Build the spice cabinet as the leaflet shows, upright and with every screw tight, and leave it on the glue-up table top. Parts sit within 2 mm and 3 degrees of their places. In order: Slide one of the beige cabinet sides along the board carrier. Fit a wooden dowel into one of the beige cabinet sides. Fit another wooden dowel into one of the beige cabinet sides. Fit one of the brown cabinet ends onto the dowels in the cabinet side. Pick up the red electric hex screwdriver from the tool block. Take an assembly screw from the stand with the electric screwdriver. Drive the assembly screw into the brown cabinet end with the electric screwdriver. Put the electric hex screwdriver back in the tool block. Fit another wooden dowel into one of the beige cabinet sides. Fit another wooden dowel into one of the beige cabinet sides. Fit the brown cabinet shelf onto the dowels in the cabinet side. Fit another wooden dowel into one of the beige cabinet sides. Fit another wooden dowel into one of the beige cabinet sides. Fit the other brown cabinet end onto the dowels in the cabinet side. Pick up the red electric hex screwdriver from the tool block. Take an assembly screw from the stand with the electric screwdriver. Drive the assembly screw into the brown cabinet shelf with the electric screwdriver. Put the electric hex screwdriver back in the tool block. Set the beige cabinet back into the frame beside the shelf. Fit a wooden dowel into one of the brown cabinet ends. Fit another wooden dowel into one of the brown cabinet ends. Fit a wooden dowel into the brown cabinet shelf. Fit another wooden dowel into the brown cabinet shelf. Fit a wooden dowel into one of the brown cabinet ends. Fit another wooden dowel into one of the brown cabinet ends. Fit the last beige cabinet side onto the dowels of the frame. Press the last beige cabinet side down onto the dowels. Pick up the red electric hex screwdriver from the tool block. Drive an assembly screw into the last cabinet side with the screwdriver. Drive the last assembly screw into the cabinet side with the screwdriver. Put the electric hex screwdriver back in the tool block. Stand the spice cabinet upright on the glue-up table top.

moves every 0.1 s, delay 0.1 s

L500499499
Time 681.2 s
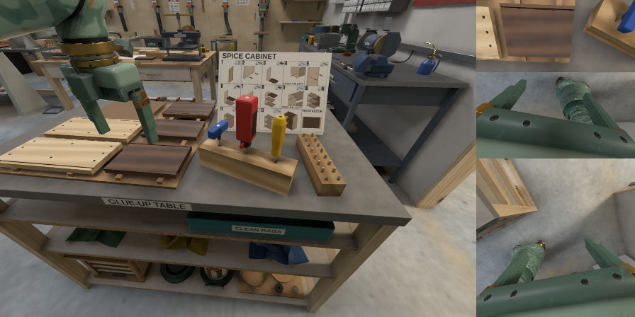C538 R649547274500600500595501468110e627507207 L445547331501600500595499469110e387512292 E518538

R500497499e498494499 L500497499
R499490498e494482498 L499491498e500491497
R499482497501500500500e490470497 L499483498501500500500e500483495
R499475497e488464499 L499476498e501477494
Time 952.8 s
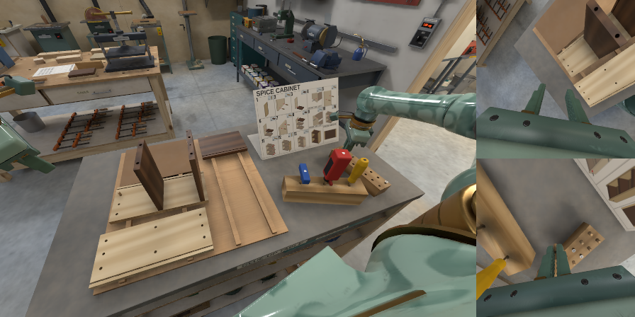C545 R597620379502600501523498597006e613541310 L396569318481592533577535447040e378530235 E470545

R450488499499500501500
R450488499
R450488498
R450488498e485493516
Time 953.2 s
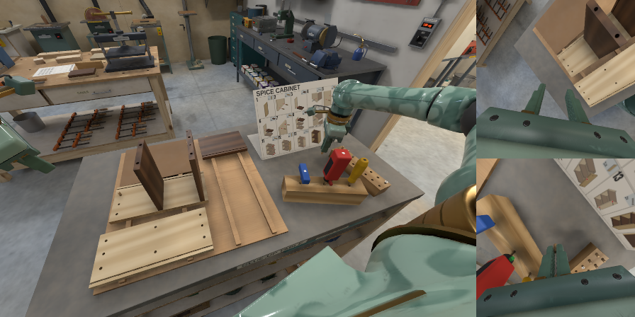C545 R579615378501600501523499597006e610541314 L396569318481592533577535447040e378530235 E470545

R450488499
R450487499
R450488498
R450487498
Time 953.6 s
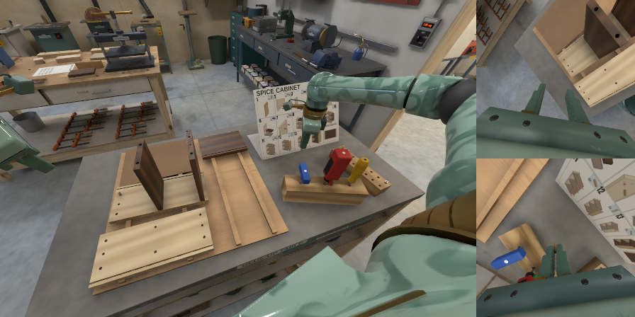C545 R555609378501600501523499597006e600537323 L396568318481592533577535447040e378530235 E470545

R452488499
R460490499
R472493499
R486496499
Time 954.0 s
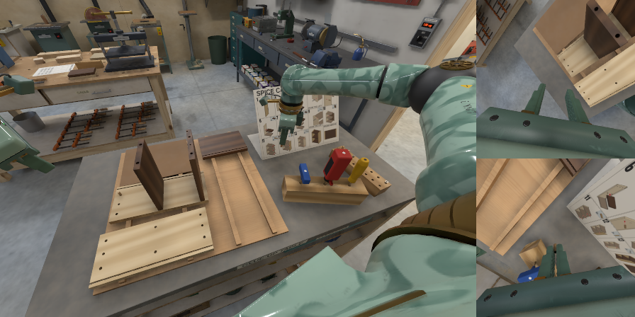C545 R539605377501600501523499597006e592535328 L396569318481592533577535447040e378530235 E470545

hold
hold
hold
B500501500
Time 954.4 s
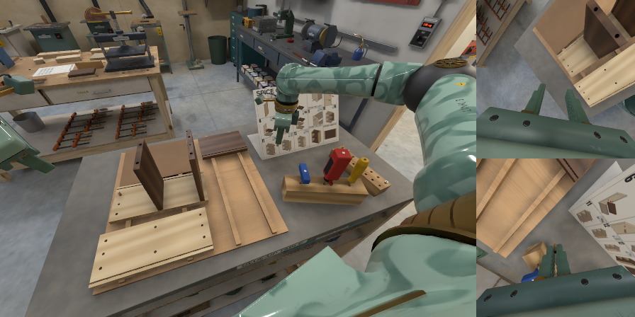C545 R537605377501600501523499597006e590535330 L396569318481592533577535447040e378530235 E470545

B502509500
B506523500
R497498499 B510538501
B512548501
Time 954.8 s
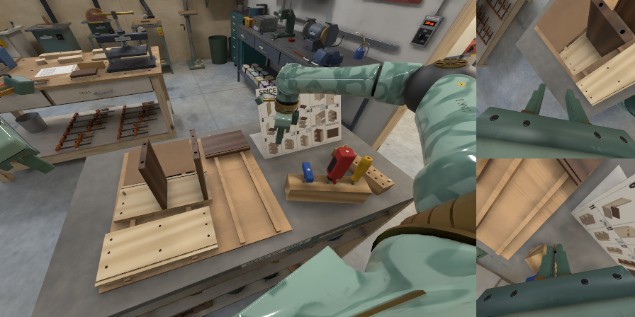C545 R536605377500600501523499597006e589535329 L396568318480592533577535447040e376530235 E470545

B513552501
B512547500
B510537500
B506522500
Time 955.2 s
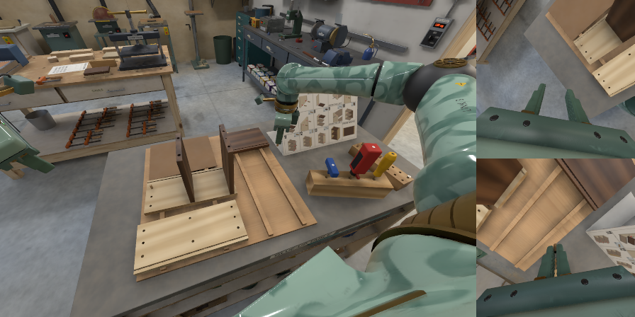C545 R537604378501600501523499597006e591535330 L397569319481592533578535447040e379530236 E470545

hold
hold
hold
hold
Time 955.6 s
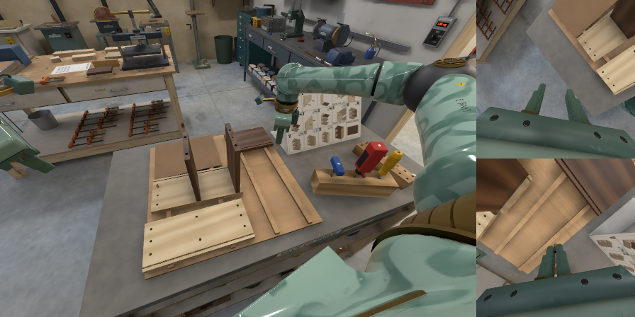C545 R536605377501600501523499597006e589535329 L396568318481592533577535447040e377530235 E470545

hold
hold
hold
hold
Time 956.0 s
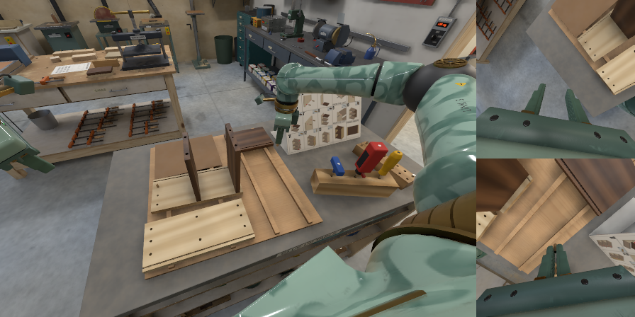C545 R537605377501600501523499597006e590535330 L396569318481592533577535447040e378530235 E470545

R495498489
R488496477
R481493464
R477492455
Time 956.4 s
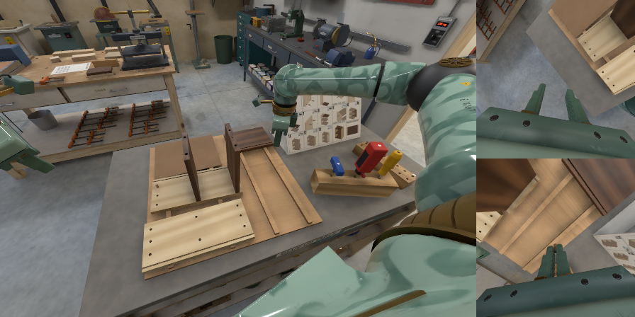C545 R532603369501600501523498597006e592534329 L396569318481592533577535447040e378530235 E470545

R475492451
R473492451
R470493451
R467493453e480489510
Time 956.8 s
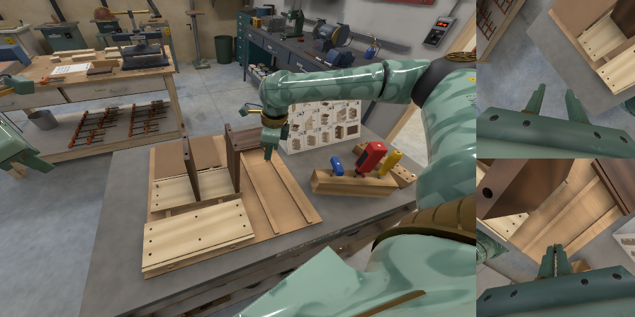C545 R521600349501600502523498597006e590531329 L396569318481592533577535447040e378530236 E470545

R464494455e472487511
R462494458e463487513
R458496462e456488513
R455496466
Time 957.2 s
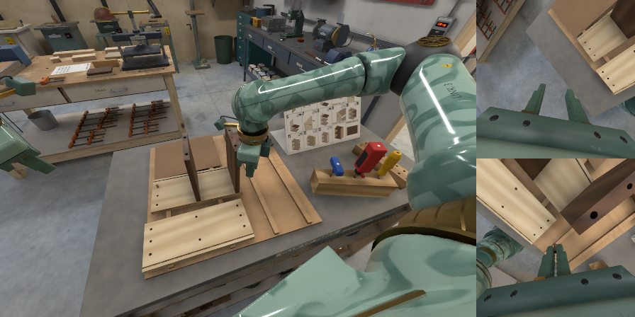C545 R504598331501600501523498597006e575526335 L396569319481592533577535447040e378531236 E470545

R453498468
R450497471
R448498474
R447499477
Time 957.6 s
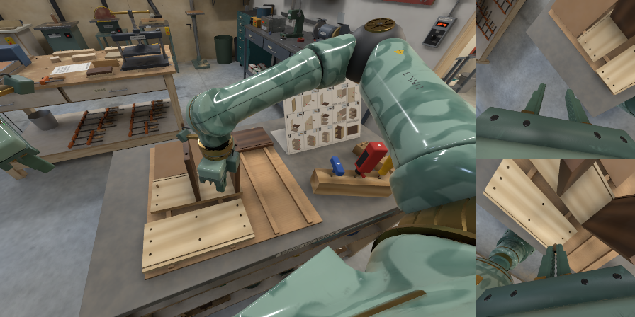C545 R484597319501600501523499597006e551522337 L396568318481592533577535447040e378530236 E470545

R446502480
R445505484
R445509490
R446515498
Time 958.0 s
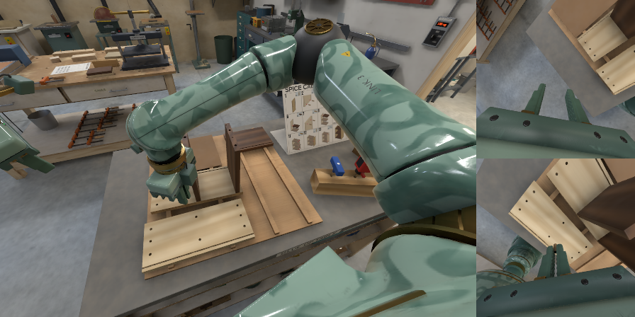C545 R462599312502600501523499597006e527524334 L396569318481592533577535447040e378530236 E470545

R451522508
R456528517
R463533526
R469536532
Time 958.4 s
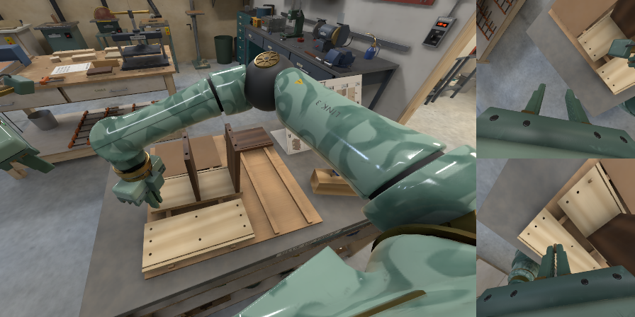C545 R443611318501600500523500597006e512536328 L396569318481592533577535447040e378530236 E470545

R474537535
R478536536
R484530531
R489522522
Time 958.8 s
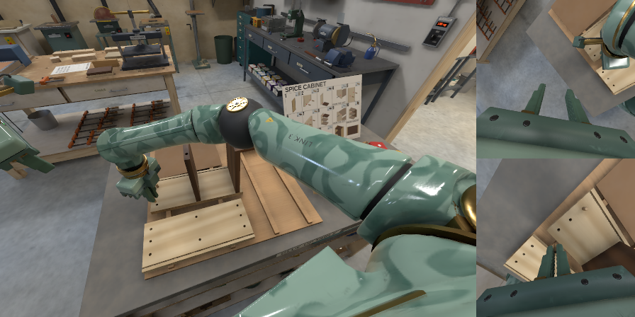C545 R434623330501600500523500597006e504548321 L396569318481592533577535447040e378530235 E470545

R495512513
R499504505
hold
hold
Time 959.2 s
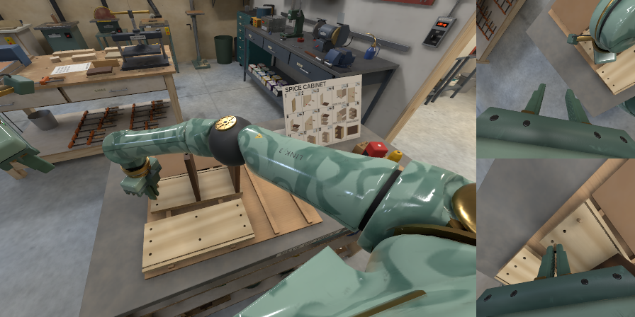C545 R431628335500600501523499597006e499553316 L396568318481592533577535447040e378530235 E470545

hold
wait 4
R500501499
R500503498
R500504497
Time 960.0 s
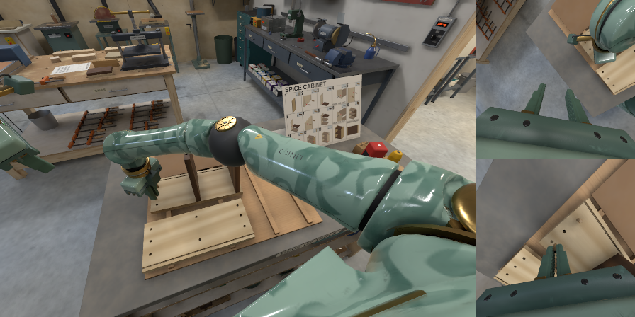C545 R431629334500600501523499597006e499554316 L396569318481592533577535447040e378530235 E470545

R500504498
R500505498
R500505497
R500505497
